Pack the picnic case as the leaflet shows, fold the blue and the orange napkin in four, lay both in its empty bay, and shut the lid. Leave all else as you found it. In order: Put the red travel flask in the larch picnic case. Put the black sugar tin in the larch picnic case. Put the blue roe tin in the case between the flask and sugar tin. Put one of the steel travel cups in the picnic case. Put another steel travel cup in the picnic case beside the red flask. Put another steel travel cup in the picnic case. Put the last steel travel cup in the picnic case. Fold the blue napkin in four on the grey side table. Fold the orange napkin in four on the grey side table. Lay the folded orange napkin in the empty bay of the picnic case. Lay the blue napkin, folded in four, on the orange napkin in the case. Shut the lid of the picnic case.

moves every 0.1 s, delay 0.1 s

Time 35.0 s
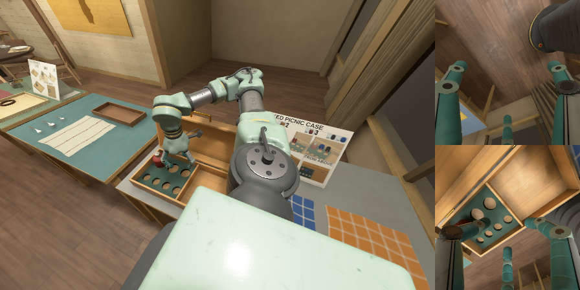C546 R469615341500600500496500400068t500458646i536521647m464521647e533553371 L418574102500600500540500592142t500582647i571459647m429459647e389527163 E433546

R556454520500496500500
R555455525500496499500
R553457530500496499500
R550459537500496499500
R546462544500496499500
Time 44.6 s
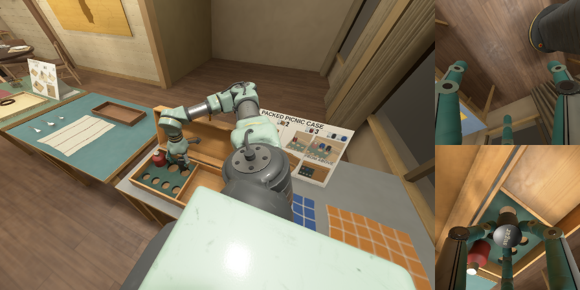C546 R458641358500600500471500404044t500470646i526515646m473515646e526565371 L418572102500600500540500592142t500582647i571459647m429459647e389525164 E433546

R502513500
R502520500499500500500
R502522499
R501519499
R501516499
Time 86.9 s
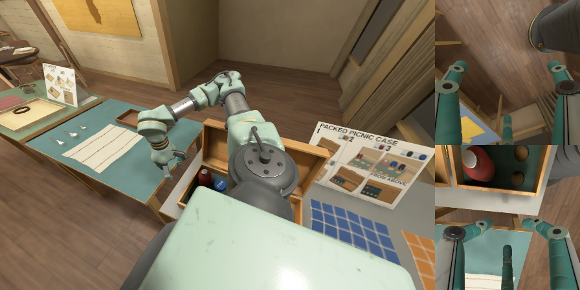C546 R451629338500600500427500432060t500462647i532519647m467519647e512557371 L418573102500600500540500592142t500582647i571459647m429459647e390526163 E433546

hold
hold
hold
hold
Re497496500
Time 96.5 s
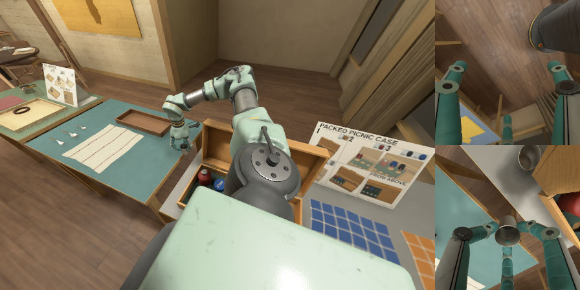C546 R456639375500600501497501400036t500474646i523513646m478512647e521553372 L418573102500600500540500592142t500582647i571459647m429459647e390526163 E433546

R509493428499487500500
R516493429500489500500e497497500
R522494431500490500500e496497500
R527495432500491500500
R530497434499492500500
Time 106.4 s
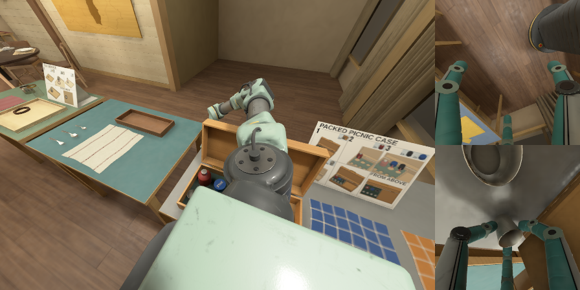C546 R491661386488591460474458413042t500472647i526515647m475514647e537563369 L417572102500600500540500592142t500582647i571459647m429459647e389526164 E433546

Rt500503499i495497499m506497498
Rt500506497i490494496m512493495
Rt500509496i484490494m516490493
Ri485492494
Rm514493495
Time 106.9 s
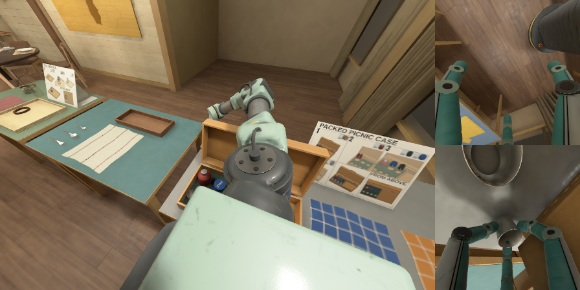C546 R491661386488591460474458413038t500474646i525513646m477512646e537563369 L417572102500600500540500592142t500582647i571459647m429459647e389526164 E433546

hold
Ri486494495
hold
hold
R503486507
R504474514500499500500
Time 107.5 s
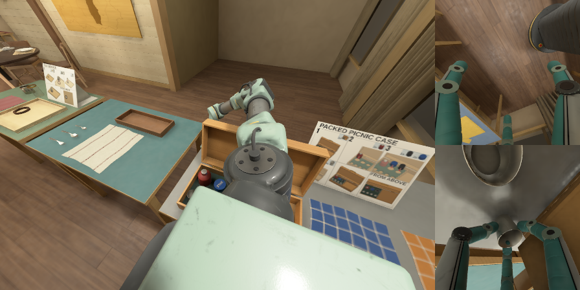C546 R491661386488591460474458413038t500474646i524514646m477513646e537563369 L417572102500600500540500592142t500582647i571459647m429459647e389526164 E433546

R496468521501494501500
R484470521503487502500e480494505
R471475519504481503500
R463478515504477503500
R459479509504475503500
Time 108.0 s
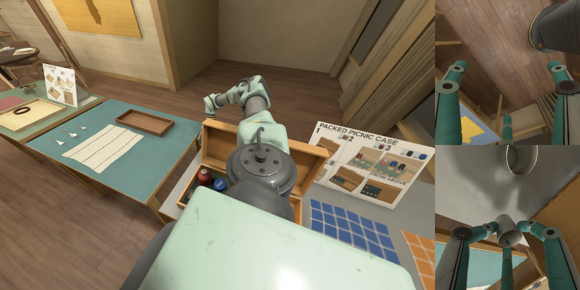C546 R486650394491592461487460409038t500474646i524514646m477513646e533561370 L417572102500600500540500592142t500582647i571459647m429459647e389526163 E433546

R457480500504475503500
R456478488504475503500
R455477474503475503500
R457476459502476502500
R462477446502478501500
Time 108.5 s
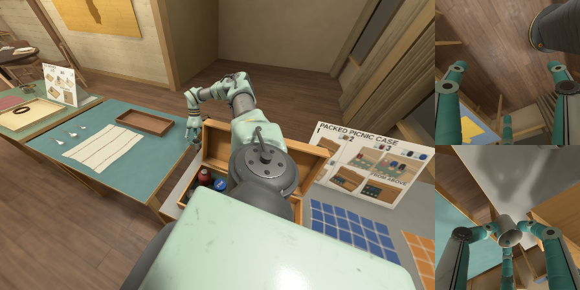C546 R469642391500593464521465409038t500474646i524514646m477513646e520558371 L418572102500600500540500592142t500582647i571459647m429459647e390525163 E433546

R472479436502480500500
R483481430501482500500
R496485428501484499500e504490499
R508488427500486499500
R520492429500487498500
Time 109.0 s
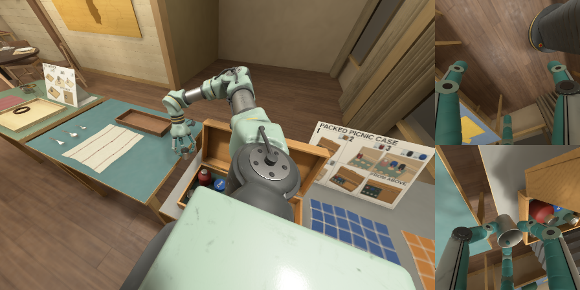C546 R461636366510594468544467417038t500474646i524514646m477513646e519554372 L418572102500600500540500592142t500582647i571459647m429459647e390526163 E433546

R529495431500489498500
R537498434500490498500
R542500437500491498500
R546502440499491498500
R548504442499491498500
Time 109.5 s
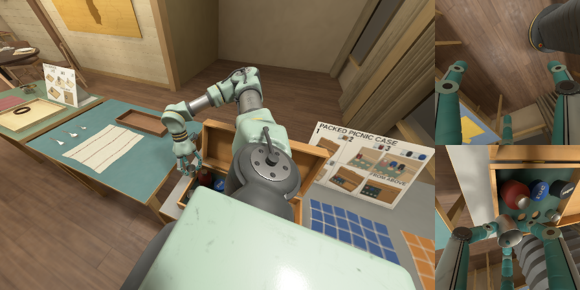C546 R474635337518594471556466424038t500474646i524514646m477513646e528554371 L418573102500600500540500592142t500582647i571459647m429459647e389526164 E433546

R550507444499492498500
R551509447500493498500i486494494m514494494
R549512452500494498500
R544515459499495498500
R534519469499496498500
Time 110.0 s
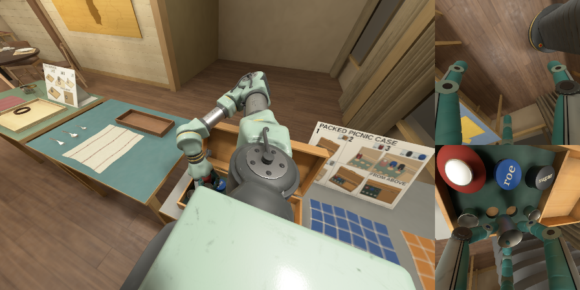C546 R494639317523594473562465430037t500474646i524513646m477513646e534558370 L417573102500600500540500592142t500582647i571459647m429459647e389526164 E433546

R523520479499497498500
R513515489499498499500
hold
hold
hold
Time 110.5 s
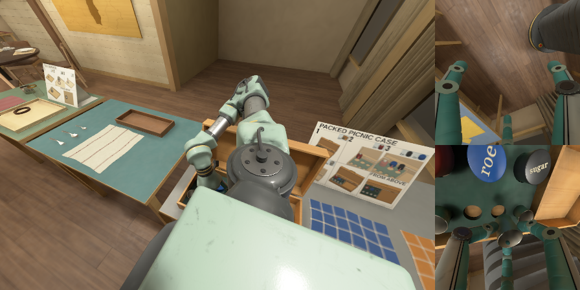C546 R500645312525593472564463433037t500474646i524513646m477513646e532561370 L417573102500600500540500592142t500582647i571459647m429459647e389526164 E433546

hold
hold
R502508498501500501500
R502517497502500502500
R502522497502500502500e491513500
R502521498
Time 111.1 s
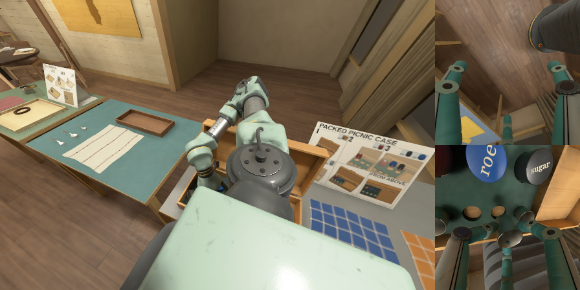C546 R500648311524593473564464432037t500474646i524513646m477513646e531563371 L417573102500600500540500592142t500582647i571459647m429459647e389526164 E433546

R501517499501500501500i486495495m514495495
R501514499
R501513499
R501513500
R501513500
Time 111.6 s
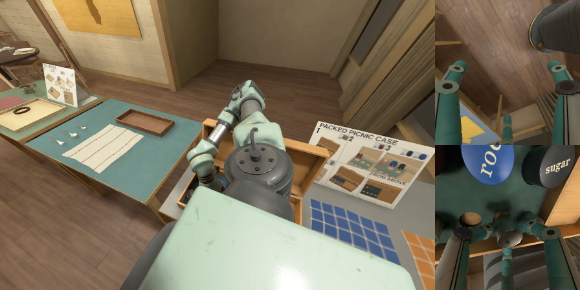C546 R500655311523594475565466432037t500474646i524514646m477513646e528566371 L417572102500600500540500592142t500582647i571459647m429459647e389525164 E433546

R501512500
hold
hold
hold
hold
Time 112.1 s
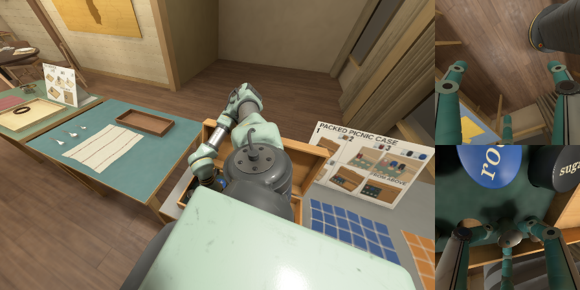C546 R500659311523594475565466432037t500474646i524514646m477513646e527567371 L418572102500600500540500592142t500582647i571459647m429459647e389526164 E433546

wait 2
R501500499t500505499i493497498m508497498
Rt500501500i499500500m501500500
Rt500498500i501501500m499501500
Rt500497500i502501500m498501500
Rt500496500i503502500m497502500
Rt500494500i505503500m494503500
Ri503502500m495503500
hold
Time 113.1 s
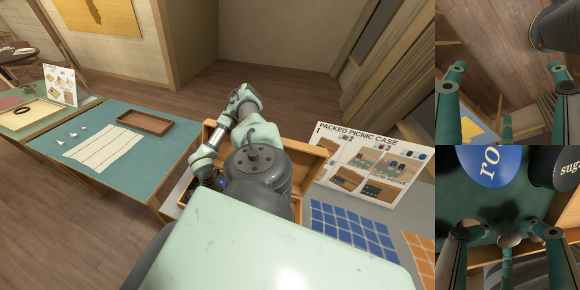C546 R500659311523594475565466432048t500468646i529516646m473515647e527567371 L417572102500600500540500592142t500582647i571459647m429459647e389526164 E433546

Rm496503500
hold
R501491500m496502500
R501477500
R493464506t500496500i503502500m495502500
R481458518501500501500m497501500
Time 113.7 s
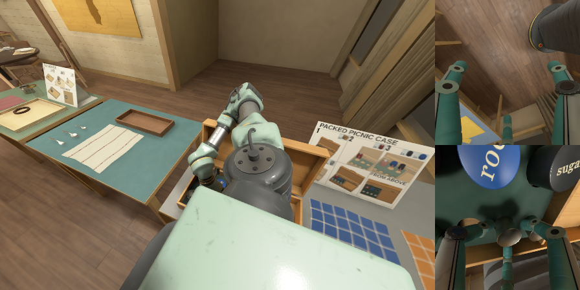C546 R500655311523594475565466432053t500466646i529517646m469518646e530565370 L417572102500600500540500592142t500582647i571459647m429459647e389526164 E433546

R468460531501501501500i503502500m499501500
R459466541501501502500
R455472548
R454477551501501502500e487485503 L501499500
R455481554501501502500
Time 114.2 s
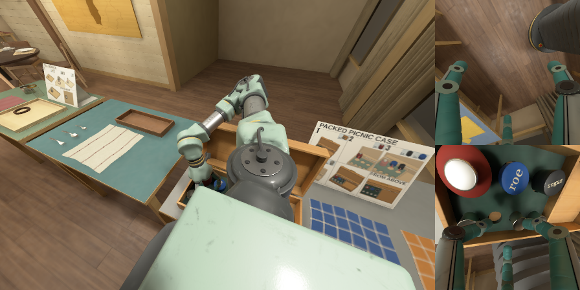C546 R488642323521595476565468431060t500462646i533519646m467519646e531560371 L417572102500600500540500592142t500582647i571459647m429459647e389526164 E433546

R457483555502501502500
R460486558502502502500
R462488560502502503500
R467491563502502503500
R472494565502502503500
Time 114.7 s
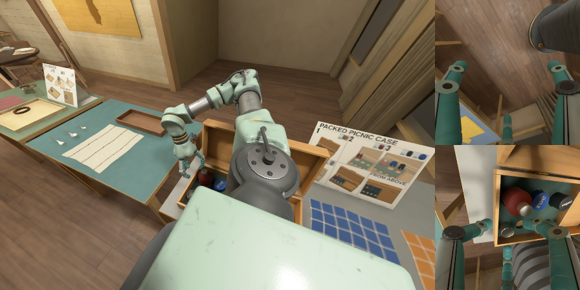C546 R469636348518596477564471429060t500462646i533519646m467519646e524555372 L418572102500600500540500592142t500582647i571459647m429459647e389526164 E433546

R481498568503502503500
R490501570503502503500
R501505571503502503500
R512509569503503503500
R523512566503503503500
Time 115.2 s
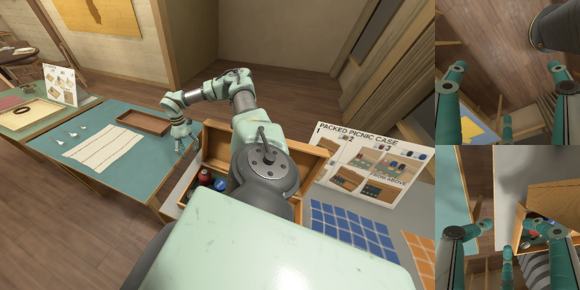C546 R463636376514597479563475426060t500462646i533519646m467519646e520555372 L418572102500600500540500592142t500582647i571459647m429459647e390525163 E433546

R534514562503504503500
R543515556503504503500
R552515549503505502500
R559513538503505503500
R565509526503506503500
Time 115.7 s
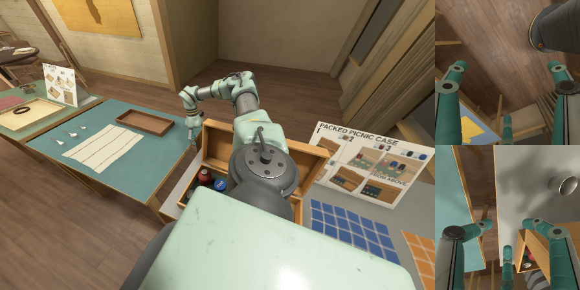C546 R475642397509598481560479423060t500462646i533519646m467519646e524558371 L418572102500600500540500592142t500582647i571459647m429459647e390525163 E433546

R569505512503507503500
R571501498503508503500
R568500486503508503500
R561501477503508503500
R548506476502507503500e552499478
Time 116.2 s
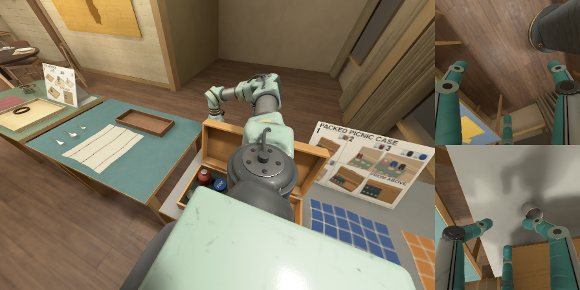C546 R504645402503599484552485416060t500462646i533519646m467519646e552557365 L418572102500600500540500592142t500582647i571459647m429459647e389526163 E433546

R533512480e533502483
R520513486501503501500
R509509492
hold
hold
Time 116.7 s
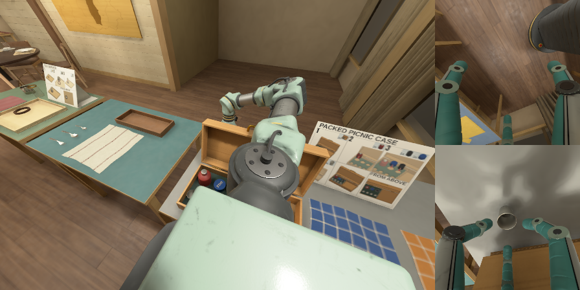C546 R515649396500599486547488413060t500462646i533519646m467519646e560558361 L417572102500600500540500592142t500582647i571459647m429459647e389526164 E433546

R501499499
hold
R501500499
R501510499
R501522500
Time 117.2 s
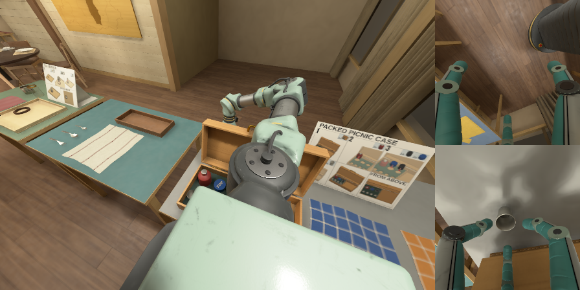C546 R515650396500599486547488413060t500462646i533519646m467519646e560558361 L417573102500600500540500592142t500582647i571459647m429459647e389526164 E433546

R501529500
R501529500
R501520500
R501510499
hold
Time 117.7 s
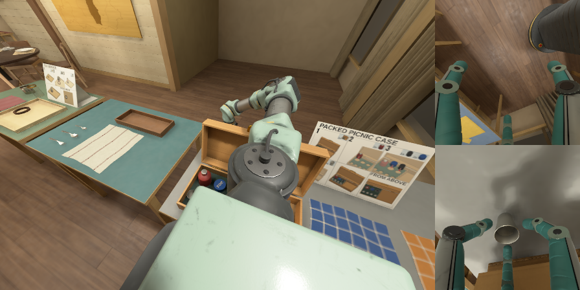C546 R516660396500599486547487413060t500462646i533519646m467519646e555559363 L417572102500600500540500592142t500582647i571459647m429459647e389526164 E433546

Rt500504500i497498500m503498500
Ri496498500m504497500
Rt500504500i496498500
Rt500504500i496498500m504497500
Rt500504500i496498500m504498500
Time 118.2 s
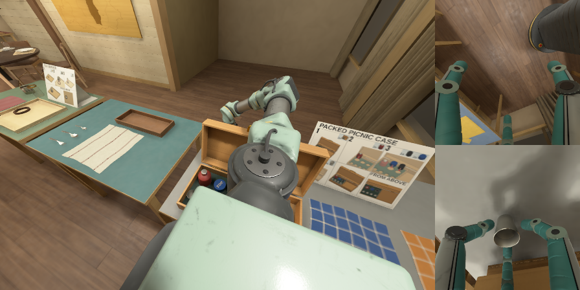C546 R516661396500599486547488413052t500466646i529517646m471517646e554559364 L417572102500600500540500592142t500582647i571459647m429459647e389526164 E433546

Rt500504500i496498500m504498500
Rt500504500i496498500m504498500
Rt500504500i496498500m504498500
Rt500504500i496498500m504498500
Rt500504500i496497500m504498500
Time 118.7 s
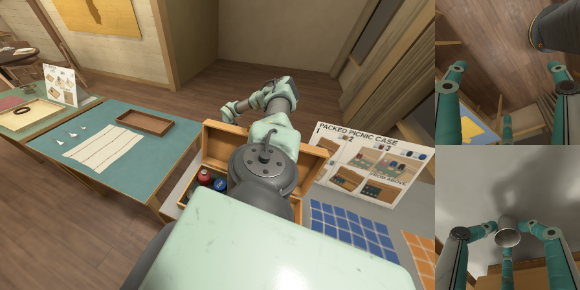C546 R516661396500599486547488413041t500472646i524515646m475514647e555559364 L417572102500600500540500592142t500582647i571459647m429459647e389526164 E433546

Rt500501499i499499499m502499499
Rt500505498i493496497m507495497
Rt500509496i488493494m512492494
Rt500511496i486492494m514492494
Ri487493495
Rm513493495
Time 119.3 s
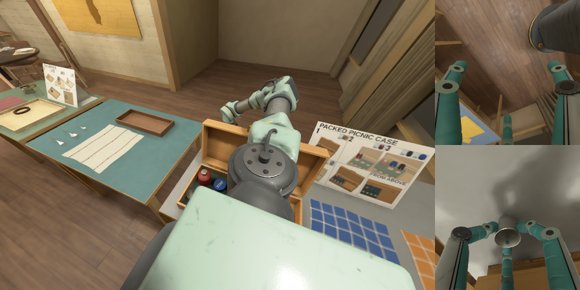C546 R516661396500599486547488413036t500473646i522513646m477513646e555559364 L417572102500600500540500592142t500582647i571459647m429459647e389526164 E433546

Ri488493495
hold
hold
R500496499 L501497499
R500490499e498490501 L501491499e499492501
R500480499e498481501 L501481498e499483501
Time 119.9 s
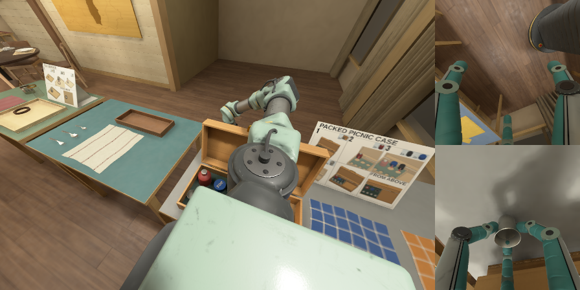C546 R516660396500599486547488413036t500474646i522513646m478513646e555559364 L417572102500600500540500592142t500582647i571459647m429459647e389526164 E433546

R501471499e498471501 L501472498e500474501
R501466499e500470500 L501467498e500470501
R502467499e500470500 L501468499e500470502
R501471499e498472501 L500472499e499473502
R501480499e495476502 L500481499e498481501
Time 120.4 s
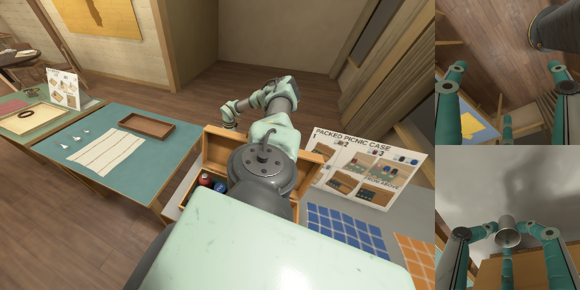C546 R516659396500599486547488413036t500474646i522513646m478513646e555559363 L418571102500600500540500592142t500582647i571459647m429459647e389526164 E433546

R500489499
hold
hold
hold
hold
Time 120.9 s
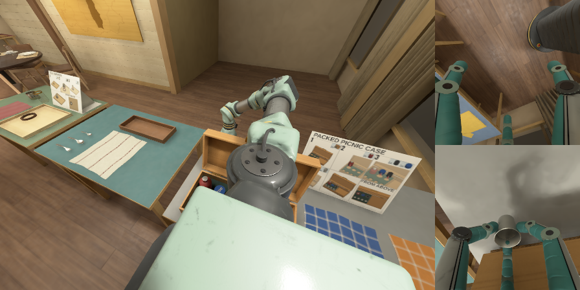C546 R516661396500599486547488413036t500474646i522513646m478513646e554558364 L417573102500600500540500592142t500582647i571459647m429459647e389526163 E433546

hold
R498484502500499501500
R493471507500497501500
R480467519501491501500
R466472530501485500500
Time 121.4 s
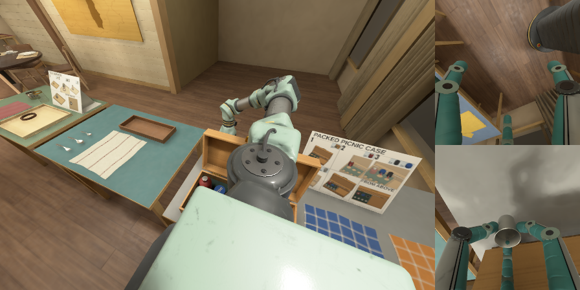C546 R514655398499599486550488414036t500474646i522513646m478513646e555558363 L417572102500600500540500592142t500582647i571459647m429459647e389526163 E433546

R452483535501480500500
R443491533501477500500
R439497520501476500500
R438499505502476500500
R441498484502476501500
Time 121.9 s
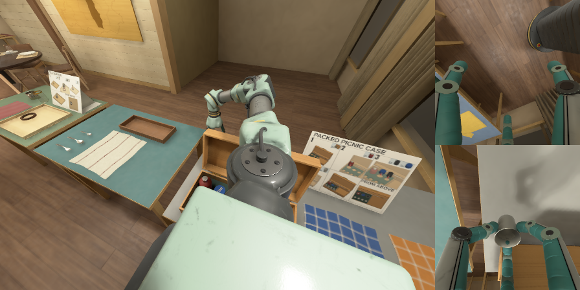C546 R493651409504599488573489433036t500474646i522513646m478513646e534560370 L417572102500600500540500592142t500582647i571459647m429459647e389526163 E433546

R445497466502477501500e470497505
R451496451501479501500
R458496442501481500500
R465495436500483500500
R472496433500484500500
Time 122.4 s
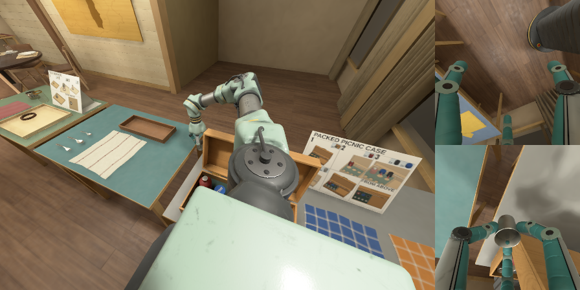C546 R474650395506599491588490454036t500474646i522513646m478513646e526558371 L418572102500600500540500592142t500582647i571459647m429459647e389526163 E433546

R478496430500485500500m512492495
R484496428500485500500
R491496427499484500500
R497496427499484500500e490497501
R505497427499483500500
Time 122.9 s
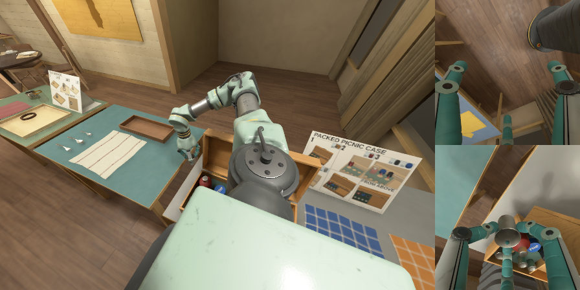C546 R466649364508599493597490477036t500474646i522513646m477513646e524558371 L418572102500600500540500592142t500582647i571459647m429459647e389526163 E433546

R512498427499483500500
R520500429499482499500
R526502431499481499500
R532504434499481499500
R535507438499481499500
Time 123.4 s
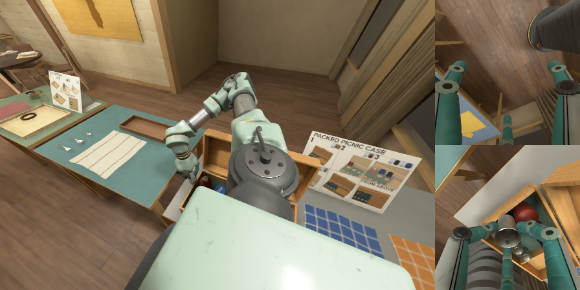C546 R472650339511599494599489499036t500474646i522513646m477513646e521558372 L418573102500600500540500592142t500582647i571459647m429459647e389526164 E433546

R536510445499482499500
R534514453498484499500
R527518466498488499500
R519520478499493500500
R511515488
